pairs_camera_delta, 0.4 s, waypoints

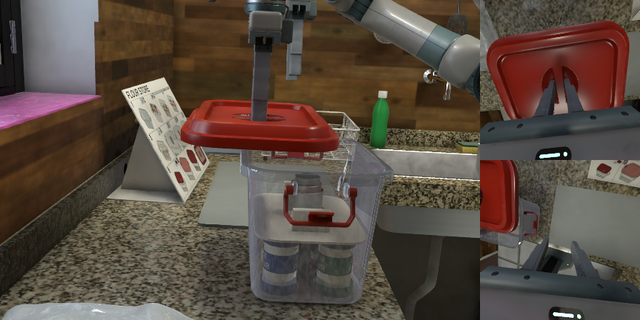R 118 -193 1154, -4 100 -2, -1 2 100, 53. L 30 -69 856, -5 97 23, 1 -23 97, 21. Base. Camera 392, 4 -97 -23

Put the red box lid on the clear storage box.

R: position x=+0 y=+0 z=+0 | L: position x=+83 y=+0 z=-9 rotation rx=+0.0 ry=+0.0 rz=-0.5 grip=-21 | base forward=+0 left=+0 turn_left=+0.0
